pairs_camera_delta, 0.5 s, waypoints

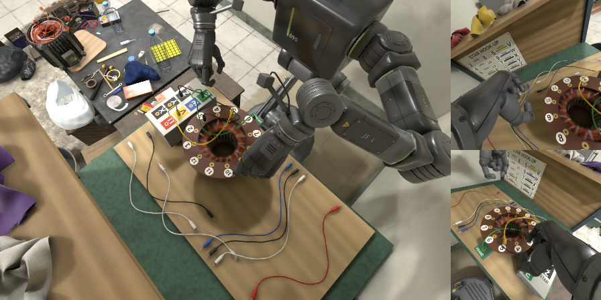R -25 -215 690, 32 47 82, -44 84 -31, 14, tips 17 26 106, 17 67 108, 6 43 74, -10 40 66, -22 39 59. L 54 28 563, -17 26 95, 65 -69 31, 15, tips 17 -26 106, 17 -68 107, 7 -44 74, -10 -41 65, -22 -39 59. Base. Camera 832, -2 -37 -93

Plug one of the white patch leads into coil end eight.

R: position x=+155 y=+31 z=+21 rotation rx=-0.3 ry=+0.7 rz=+1.6 grip=+1 thumb thumb_x=-1 thumb_y=-1 thumb_z=+0 index index_x=+0 index_y=+0 index_z=+0 middle middle_x=+0 middle_y=+0 middle_z=+0 ring ring_x=+0 ring_y=+1 ring_z=-1 little little_x=+1 little_y=+1 little_z=+0 | L: position x=+53 y=+150 z=+31 rotation rx=-2.3 ry=+1.5 rz=-14.1 grip=+1 thumb thumb_x=+0 thumb_y=+0 thumb_z=+0 index index_x=+0 index_y=+0 index_z=+0 middle middle_x=+0 middle_y=+0 middle_z=-1 ring ring_x=+0 ring_y=+0 ring_z=+0 little little_x=+0 little_y=+0 little_z=-1 | base forward=+0 left=+0 turn_left=+0.0
